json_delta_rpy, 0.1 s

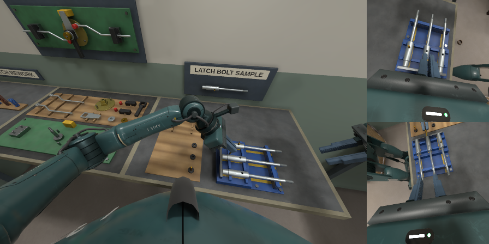R 313 -406 151, 12 71 -69, 99 -16 1, 26. L 373 -165 99, -12 -68 -72, -99 17 1, 4. Base. Camera 110 0 494, 70 0 -72, 0 -100 0

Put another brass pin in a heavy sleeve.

{"left": {"position": {"x": -1.8, "y": -11.9, "z": -1.9}, "grip": 0.00}}
